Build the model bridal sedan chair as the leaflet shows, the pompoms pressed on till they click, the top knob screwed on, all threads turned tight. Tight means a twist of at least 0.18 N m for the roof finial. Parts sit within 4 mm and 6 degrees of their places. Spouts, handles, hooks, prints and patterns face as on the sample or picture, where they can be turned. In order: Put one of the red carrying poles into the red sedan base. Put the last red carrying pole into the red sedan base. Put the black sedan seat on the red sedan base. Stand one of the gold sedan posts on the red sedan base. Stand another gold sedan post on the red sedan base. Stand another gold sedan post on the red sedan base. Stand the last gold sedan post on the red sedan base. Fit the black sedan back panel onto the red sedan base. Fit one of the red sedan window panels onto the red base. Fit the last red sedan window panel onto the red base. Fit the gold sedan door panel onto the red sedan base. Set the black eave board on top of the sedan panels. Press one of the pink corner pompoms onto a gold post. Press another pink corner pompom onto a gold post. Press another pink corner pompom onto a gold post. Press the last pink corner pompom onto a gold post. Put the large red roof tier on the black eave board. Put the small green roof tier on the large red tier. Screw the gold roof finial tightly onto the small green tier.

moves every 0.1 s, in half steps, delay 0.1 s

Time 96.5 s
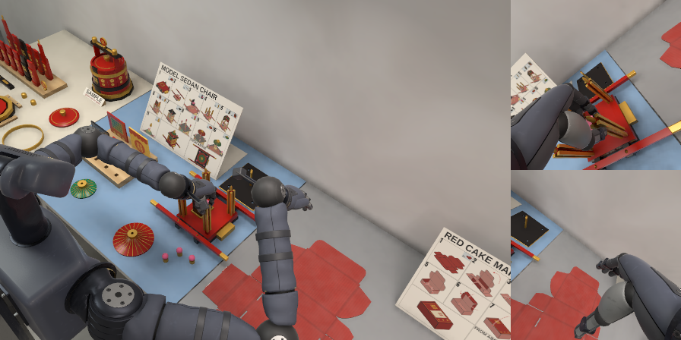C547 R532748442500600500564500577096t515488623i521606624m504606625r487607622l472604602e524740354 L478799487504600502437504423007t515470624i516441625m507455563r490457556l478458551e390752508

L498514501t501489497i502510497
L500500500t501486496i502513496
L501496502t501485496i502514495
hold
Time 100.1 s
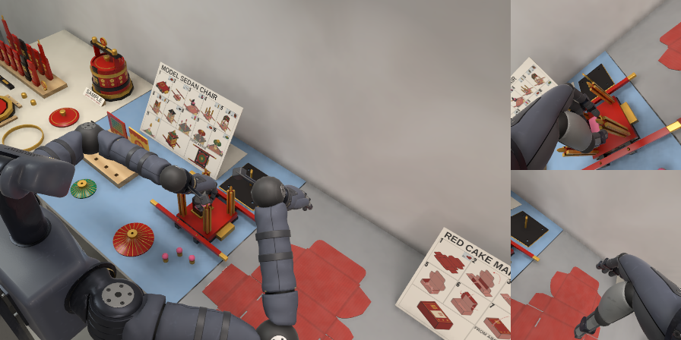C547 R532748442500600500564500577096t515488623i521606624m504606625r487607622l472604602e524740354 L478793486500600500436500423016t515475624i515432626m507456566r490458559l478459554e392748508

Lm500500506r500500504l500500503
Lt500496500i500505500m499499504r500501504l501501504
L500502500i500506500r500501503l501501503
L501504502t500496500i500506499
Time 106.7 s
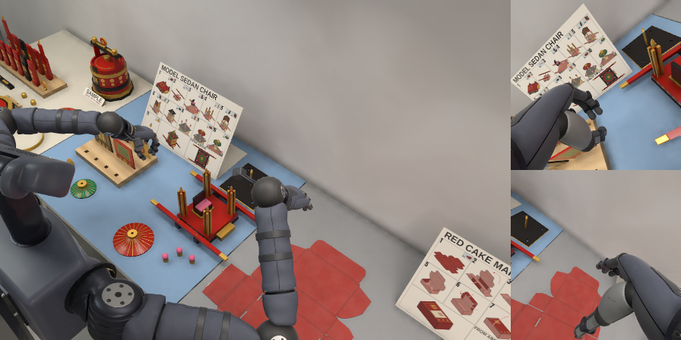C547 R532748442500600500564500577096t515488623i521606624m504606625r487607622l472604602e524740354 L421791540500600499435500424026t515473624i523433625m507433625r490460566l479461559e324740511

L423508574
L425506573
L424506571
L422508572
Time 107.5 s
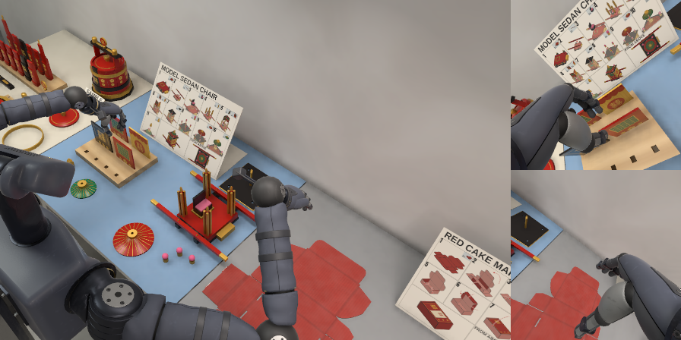C547 R532748442500600500564500577096t515488623i521606624m504606625r487607622l472604602e524740354 L386794572500600499436499424029t515475624i524431625m506431625r490460566l479461560e309737503

L426514571e500498500
L431520565e505496503
L449526548e510504507
L470532527
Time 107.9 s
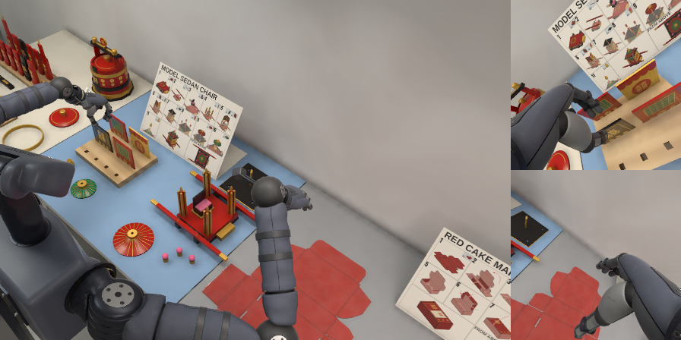C547 R532748442500600500564500577096t515488623i521606624m504606625r487607622l472604602e524740354 L372799585500600499436500424029t515475624i524431625m506431625r490460566l479461560e310737504

L487522512
hold
hold
hold
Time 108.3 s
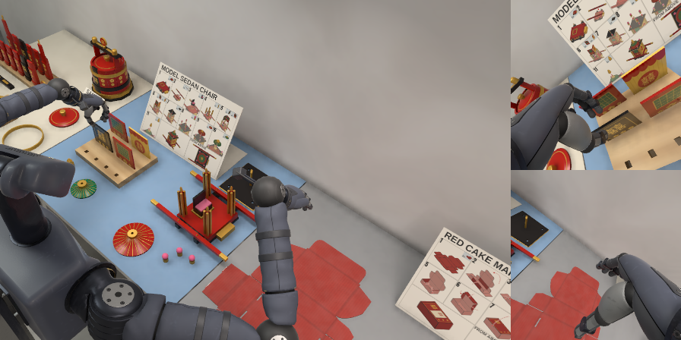C547 R532748442500600500564500577096t515488623i521606624m504606625r487607622l472604602e524740354 L370801587500600499436500424029t515475624i524431625m506431625r490460566l479461560e311738504

L500512500t500495500i500505500m500504500
L498526501500502500500t500494500m500505500
L499534498t500494500i500506500m500505500
L500534500502500501500t500495500i500506500m500505500
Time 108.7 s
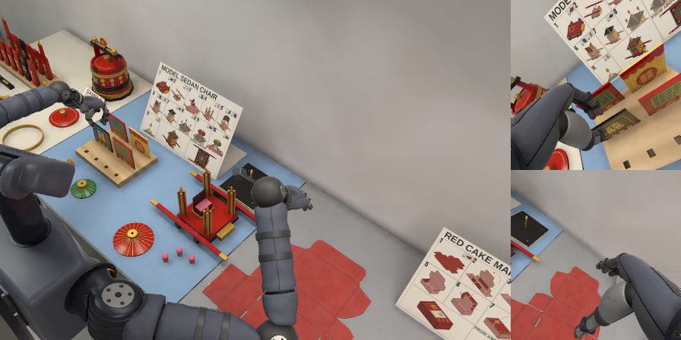C547 R532748442500600500564500577096t515488623i521606624m504606625r487607622l472604602e524740354 L370806587500600499435500424019t515470624i524436626m506436625r490460566l479461560e312740505

L498528501t500496500i500506500m500505500
L500518500500500500500t500496500i500506500m500505500
Lt500495500i500506500m500505500
Lt500495500i500506500m500505500
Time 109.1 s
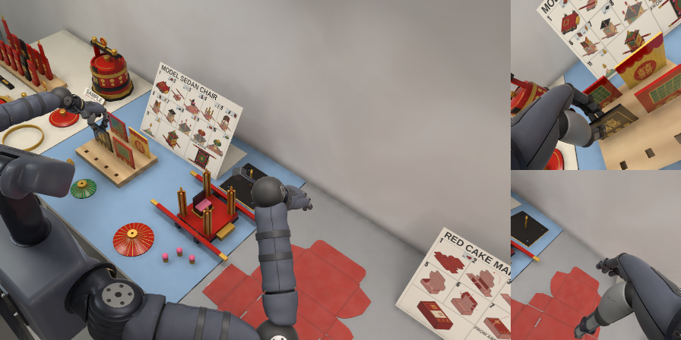C547 R532748442500600500564500577096t515488623i521606624m504606625r487607622l472604602e524740354 L370810587500600500435500424006t515464625i524444626m506442625r490460566l479461560e313741505

L499500498t500495500i500506500m500505500
Lt500500499i499502499m500505500
Lt500496498i499504498m500501499
Lt501490497i499505498m500501498r500500498l500500499
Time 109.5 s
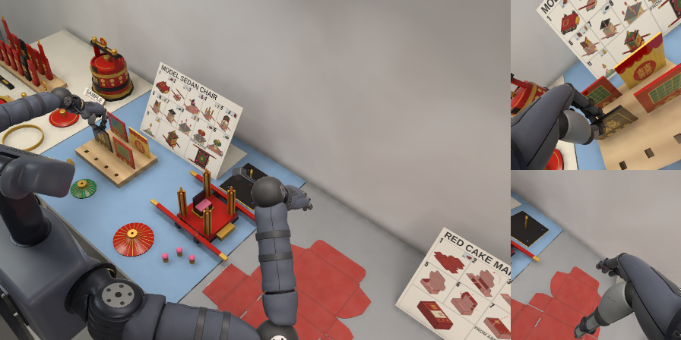C547 R532748442500600500564500577096t515488623i521606624m504606625r487607622l472604602e524740354 L370810587500600500435500424003t515464625i524447626m506447626r490460566l479461560e312741505

Lt501486496i499506498m500502498r500500497l501500497
Lt501486496i498507498m500504498r500500497
L500496500t501488496i497508497r500500497l501500497
L500478500r500500497
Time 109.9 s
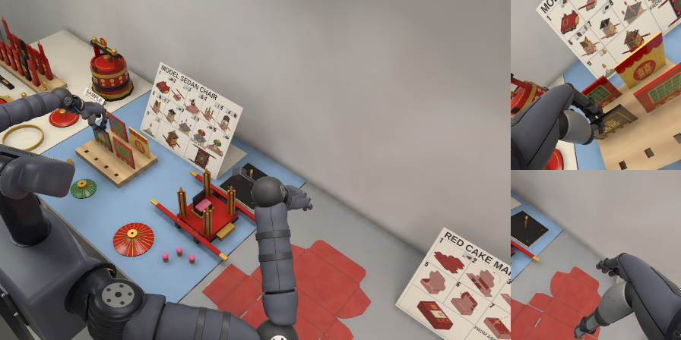C547 R532748442500600500564500577096t515488623i521606624m504606625r487607622l472604602e524740354 L370810587500600500435500424001t515462624i524446626m507446625r490460562l479461557e312741505

L500456500r500500497l500500498
L501436496500506500500r500500497l500500498
L505420488500512500500
L517414470500518500500r500499497l500499498
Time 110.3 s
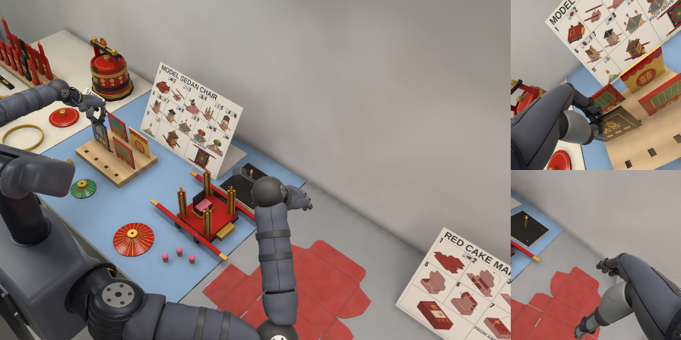C547 R532748442500600500564500577096t515488623i521606624m504606625r487607622l472604602e524740354 L371797586500600500432500427000t515462624i524447626m507445625r490460559l479461554e310738504

L528418451502526499500
L537432431499530498500
L544446419499534498500r499499499l500499499
L548462412499536498500
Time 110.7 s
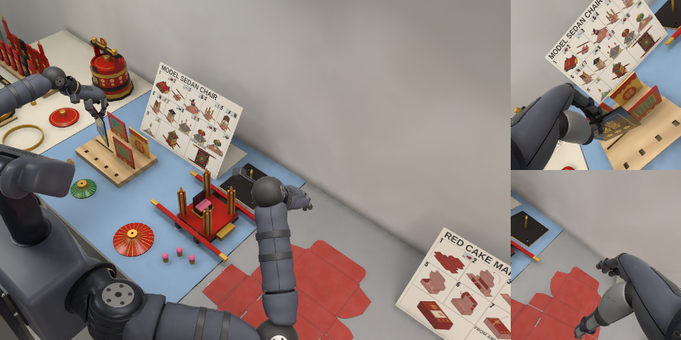C547 R532748442500600500564500577096t515488623i521606624m504606625r487607622l472604602e524740354 L378782572500600501417501444000t514462624i524447626m507445625r490459557l478460552e305734500

L549472407499536498500
L551478407499536498500t502488496r500498499l500499499
L556482410499536498500
L561482412498536499500
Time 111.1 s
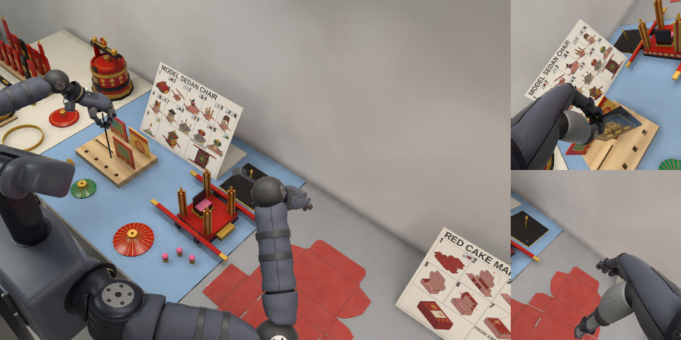C547 R532748442500600500564500577096t515488623i521606624m504606625r487607622l472604602e524740354 L390777552502600502405502468000t515462624i524447626m507445625r490457556l478458551e302733498

L566480417498536499500e519500517
L575480425499536498500e532500526
L580478430499538498500
L586478436499538498500
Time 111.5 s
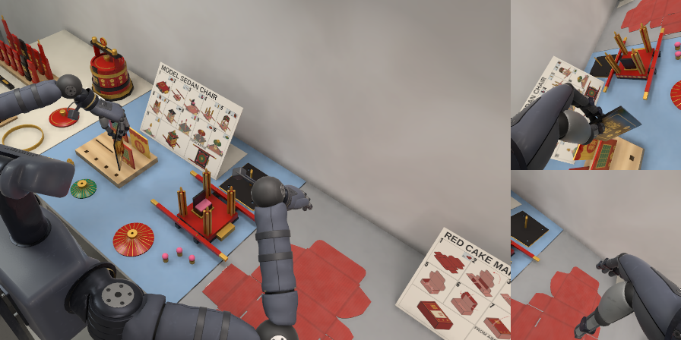C547 R532748442500600500564500577096t515488623i521606624m504606625r487607622l472604602e524740354 L406772535503600501400503496000t515462624i524447626m507445625r490457556l478458551e309733504

L591480445499536498500
L595480455498534499500
L597478462498536499500
L601480467499536498500e606500537
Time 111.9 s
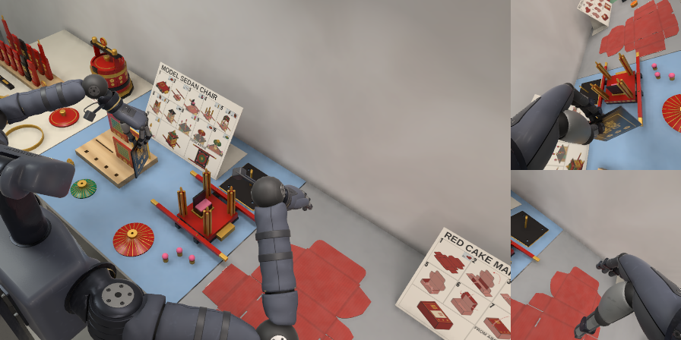C547 R532748442500600500564500577096t515488623i521606624m504606625r487607622l472604602e524740354 L427768525504600499403504523000t515462624i524447626m507445625r490457556l478458551e328736513

L603480473499536498500
L603480475499536498500
L604482477499536498500
L602486478499534498500
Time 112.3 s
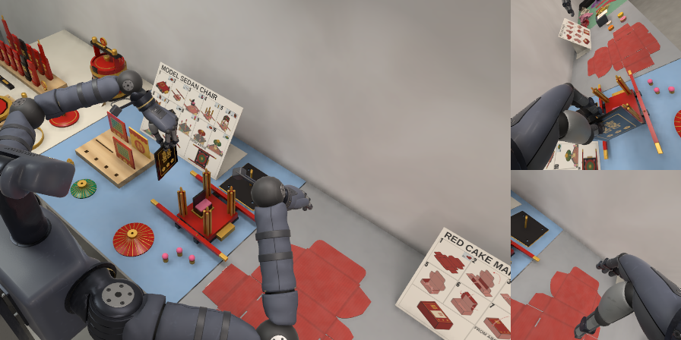C547 R532748442500600500564500577096t515488623i521606624m504606625r487607622l472604602e524740354 L450764519504600497413505549000t515462624i524447626m507445625r490457556l478458551e354736518

L596494479499532498500
L572508484501526498500e586496488
L545520489501518498500
L517516495
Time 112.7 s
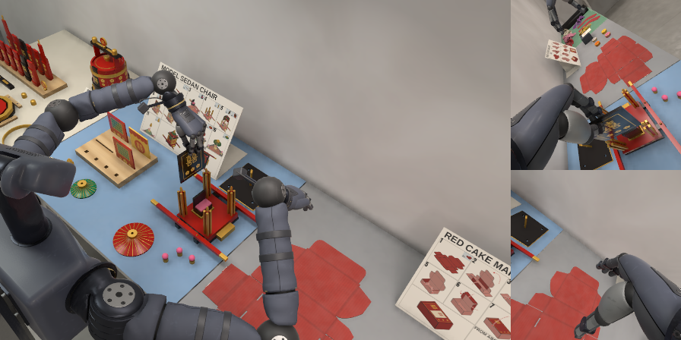C547 R533748442500600500564500577096t515488623i521606624m504606625r487607622l472604602e524739354 L466765516504600496425506566000t515462624i524447626m507445625r490457556l478458551e374735516

L502506499500502500500
L498500501
Lt503488496i499507497m499506497
hold
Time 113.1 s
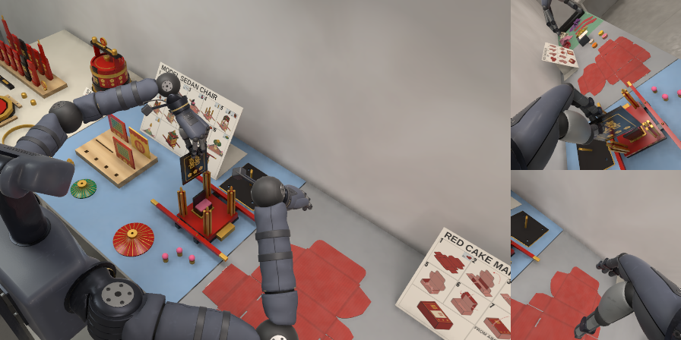C547 R532748442500600500564500577096t515488623i521606624m504606625r487607622l472604602e524739354 L467766515504600496425506566000t515462624i524447626m506445625r490457556l478458551e375736516

hold
L498498501500498500500
L497500503500496500500
L496500501500496500500
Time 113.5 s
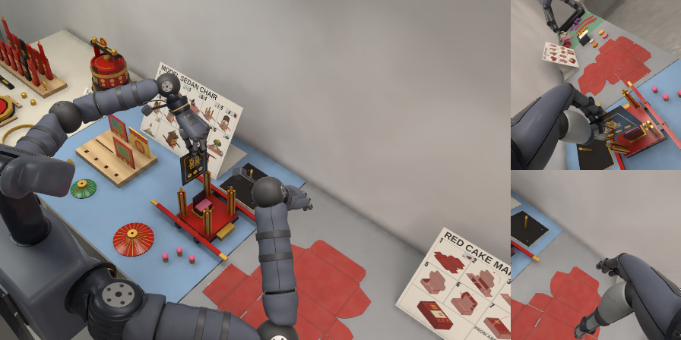C547 R532748442500600500564500577096t515488623i521606624m504606625r487607622l472604602e524739354 L466766516504600496425506565000t515462624i525447626m506446625r490457556l478458551e374736516

L498500501501496502500
L500500500501496502500
L499500498501496502500
L498500499501496502500
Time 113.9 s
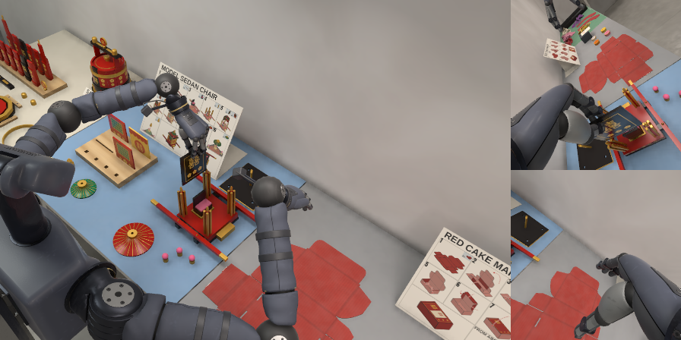C547 R532748442500600500564500577096t515488623i521606624m504606625r487607622l472604602e524739354 L466766516503600497422504563000t515462624i525447626m506446625r490457556l478458551e374736516

L496500501500496500500
L498506501500496500500
L498514501
L500518500
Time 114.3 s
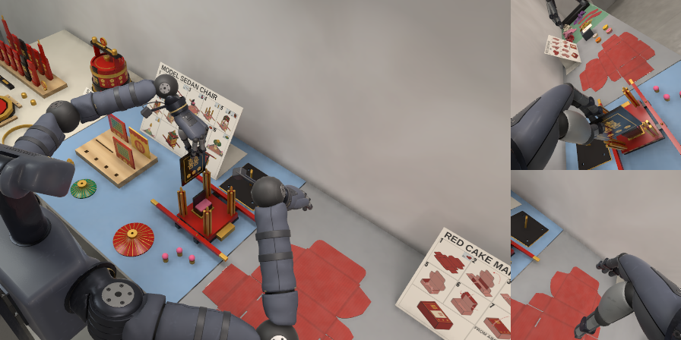C547 R532748442500600500564500577096t515488623i521606624m504606625r487607622l472604602e524739354 L466768516503600497421504561000t515462624i525447626m506446625r490457556l478458551e373736516

L500518500
L499512498
hold
hold
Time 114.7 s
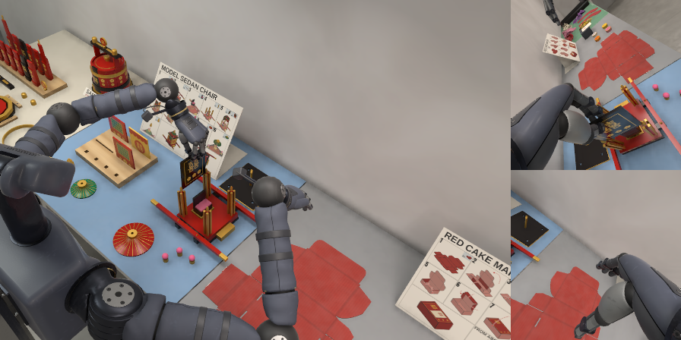C547 R532748442500600500564500577096t515488623i521606624m504606625r487607622l472604602e524739354 L466770516503600497421504561000t515462624i525447626m506446625r490457556l478458551e372738516

hold
L499500502
L497500505
L497502503
L498502501
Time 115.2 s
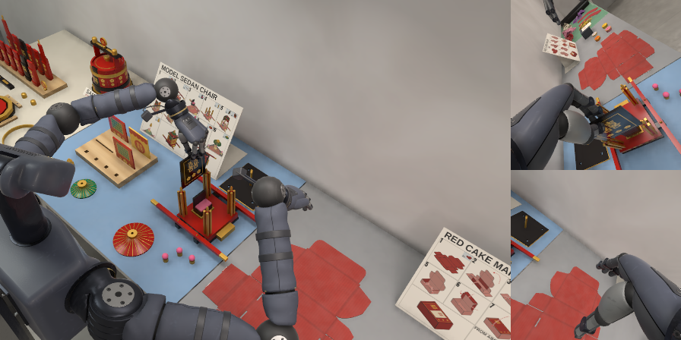C547 R532748442500600500564500577096t515488623i521606624m504606625r487607622l472604602e524739354 L465771516503600497421504561000t515462624i525447626m506446625r490457556l478458551e372738516

L500504500
L500506500
L500508500
L500510500
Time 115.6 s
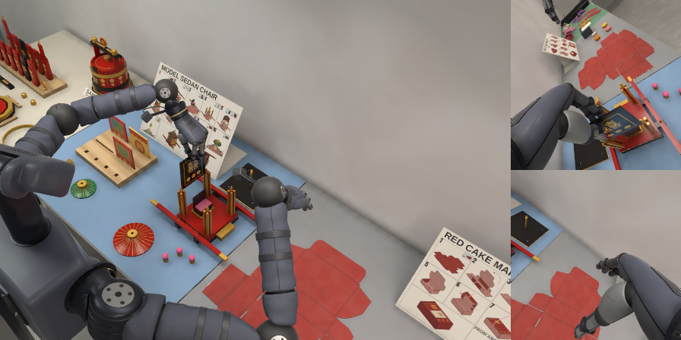C547 R532748442500600500564500577096t515488623i521606624m504606625r487607622l472604602e524739354 L465772516503600497421504561000t515462624i525447626m506446625r490457556l478458551e372739516

L500510500
L500508500
L499506498
hold
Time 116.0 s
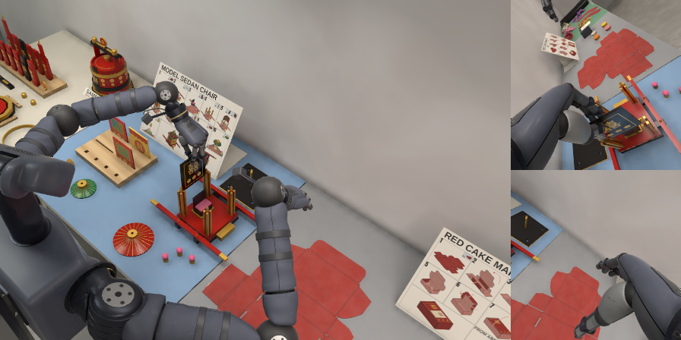C547 R532748442500600500564500577096t515488623i521606624m504606625r487607622l472604602e524739354 L465774516503600497421504561000t515462624i525447626m506446625r490457556l478458551e372740516

hold
hold
L500514500502500499500t503490497i498505499m500504499
L500530500t503491498m500503499
L499540498502500501500t502493498i499505499e496512499
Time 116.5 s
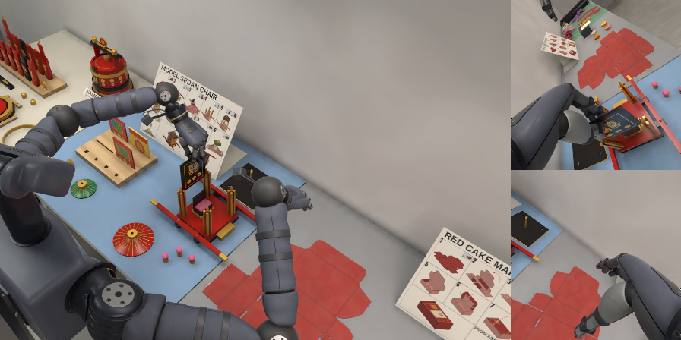C547 R532748442500600500564500577096t515488623i521606624m504606625r487607622l472604602e524739354 L465776516503600498421504561001t515462624i524446626m506445625r490457556l478458551e372741516

L499544498r500501501l501500501e496512499
L499550498t502494498i499504498r500501502l501501502e495520497
L502554499m500503498e501524496
L502556499r500500502
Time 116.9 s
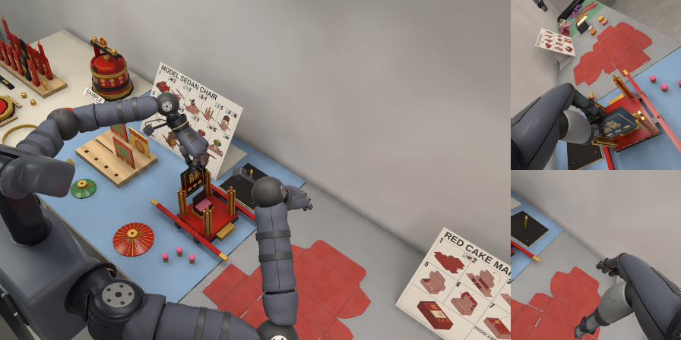C547 R532748442500600500564500577096t515488623i521606624m504606625r487607622l472604602e524740354 L465786516502600498421503561002t515462625i524447626m506445625r490458557l479459552e371745516

L500554500i499503499m500502499l500500501
L500544500r500501501
L500532500t502494498r500501501
L500518500l501501501
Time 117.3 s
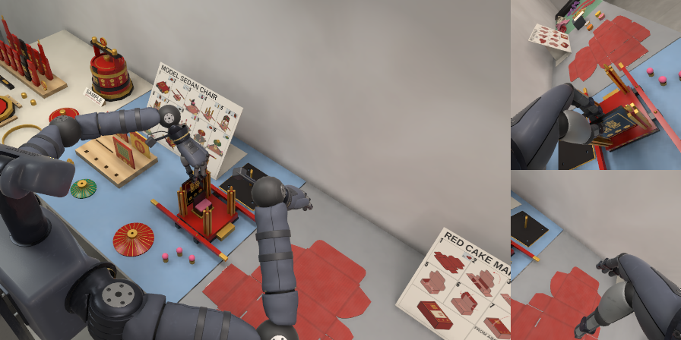C547 R532748442500600500564500577096t515488623i521606624m504606625r487607622l472604602e524740354 L466797516502600498421503561002t516462625i524446626m507445625r490458559l478459553e371750514

hold
Lt501495499
hold
L498500501500498500500r500500501
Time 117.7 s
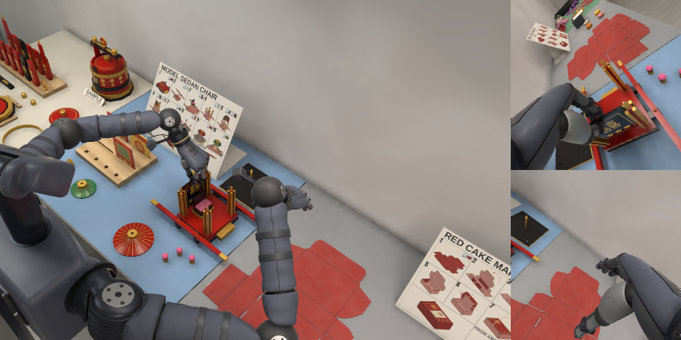C547 R532748442500600500564500577096t515488623i521606624m504606625r487607622l472604602e524740354 L466799516502600498421503561002t515462625i524446626m507445625r490459560l479460554e372750514

L498506501
L500512500
L500516500
L500516500
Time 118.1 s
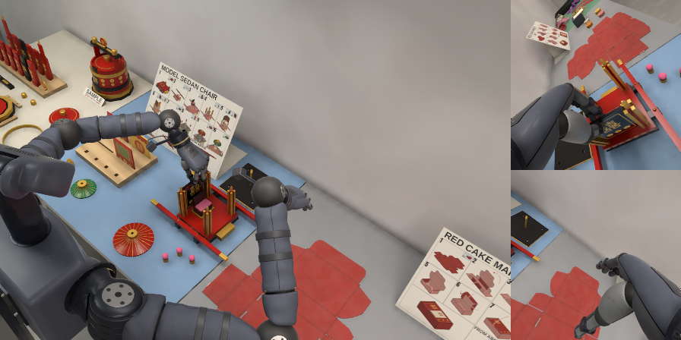C547 R532748442500600500564500577096t515488623i521606624m504606625r487607622l472604602e524740354 L466801516502600498420503560002t515462625i524446626m507445625r490459561l479460554e371752514

L500512500
L500510500
hold
hold
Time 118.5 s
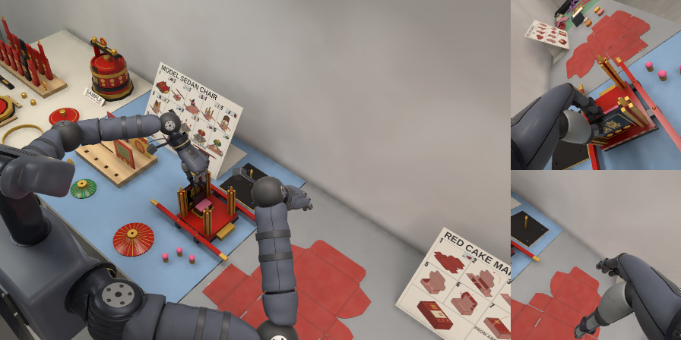C547 R532748442500600500564500577096t515488623i521606624m504606625r487607622l472604602e524740354 L466803516502600499420503560002t515462625i524446626m506445625r490459561l479460554e372753514

Lt501496499i499503499m499502499
L500500500t500499500i500501500m500501500
Lt500501500i500499500m500499500
Lt500502500i500498500m500498500
Lt500503500i500496500m500496500
Lt500504500i500495500m500495500
Lt500506500i500491500m500493500r500500502l500500502
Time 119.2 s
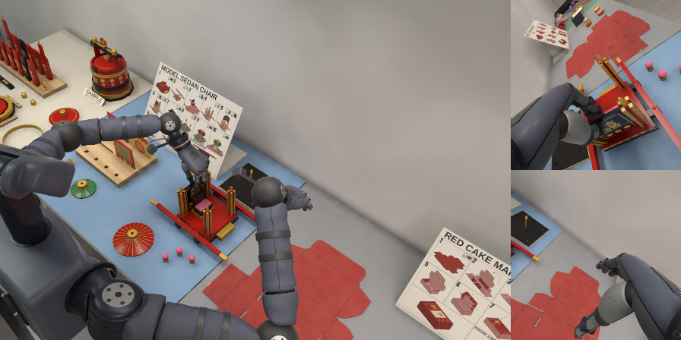C547 R532748442500600500564500577096t515488623i521606624m504606625r487607622l472604602e524740354 L466803516502600498420503560008t515465625i524443626m506442625r490459561l479460554e372753514

Li500493499m500495500r500501503
Lr500501503
Li500499500r500500502l500500502
L500496500t500502499i500498500m500498500r500500502
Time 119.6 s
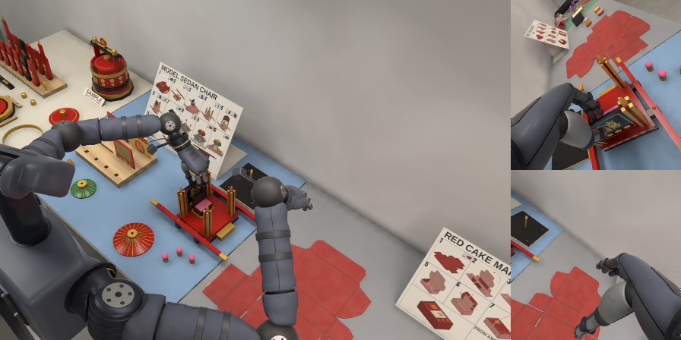C547 R532748442500600500564500577096t515488623i521606624m504606625r487607622l472604602e524740354 L466803516502600498420503560020t515470625i524436625m506436625r490460564l479460556e372753514

L500480500t500505499i499496500m500495500r500500502l500500502
L498462501
L486452510500492500500t500503500i500497500e480472512
L472454520501480502500l500501501
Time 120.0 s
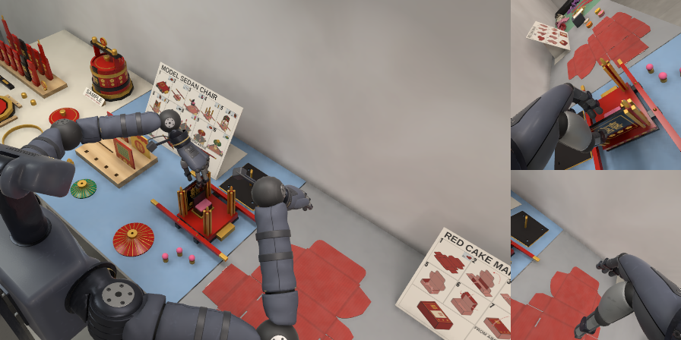C547 R532748442500600500564500577096t515488623i521606624m504606625r487607622l472604602e524740354 L465798516502600498420503560028t515475624i523432625m507431625r490460566l478460559e370749515

L457468531501472502500
L444486538500466500500
L441496541500464500500l501500500
L441502541500464500500
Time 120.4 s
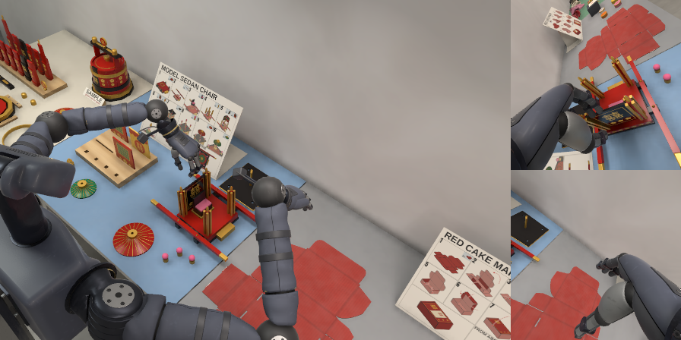C547 R532748442500600500564500577096t515488623i521606624m504606625r487607622l472604602e524740354 L455792524502600499408502540030t515475624i524431625m507431625r490460566l478461560e355746517

L441504541500464500500
L441504541500466500500e434486496
L441504541501466502500
L441504541499464502500
